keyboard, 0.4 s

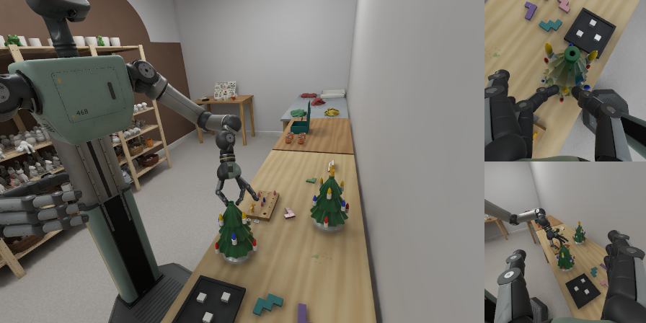R -339 195 351, 72 11 69, 69 3 -73, 126, tips 0 -75 145, 23 74 147, 0 74 147, -23 74 147. L -80 487 701, 4 84 -54, -100 -1 -10, 19, tips 0 19 145, 23 -89 139, 0 -18 147, -23 -89 139. Base. Camera 688, -4 42 91, 100 9 0

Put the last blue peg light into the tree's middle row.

L> d7 r15 w42 e1 l1 index 0 -7 -5 ring 0 -7 -5
